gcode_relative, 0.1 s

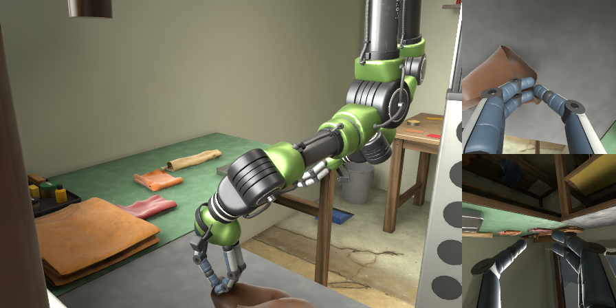R 301 -25 105, 75 43 -50, -50 87 -1, 40, tips 0 -29 146, 12 28 147, -12 28 147. L 275 497 75, 4 5 -100, 100 -3 4, 0, tips 0 0 143, 12 -16 146, -12 -15 145. Base. Camera -74 1053 534, 47 -83 -30, -87 -48 -1

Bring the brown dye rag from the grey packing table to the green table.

T1 G91 G1 X0.0 Y0.0 Z0.0 A0.0 B0.0 C0.0 S40.1
T2 G91 G1 X4.2 Y-1.7 Z5.7 A0.9 B-0.4 C-3.7 S0.0
